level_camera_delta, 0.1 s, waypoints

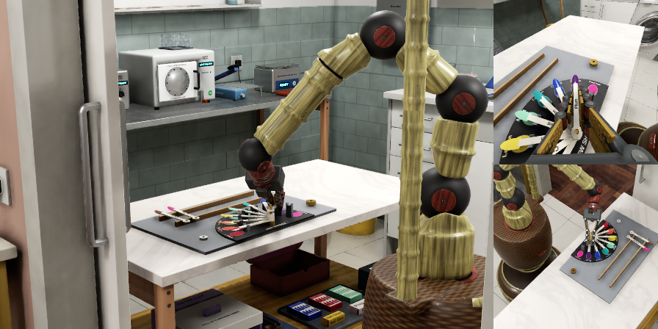R 74 583 1960, 21 64 74, 96 0 -28, 10. Camera 648, 0 24 97, 100 1 0

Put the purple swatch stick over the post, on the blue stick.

R500500500502500499497
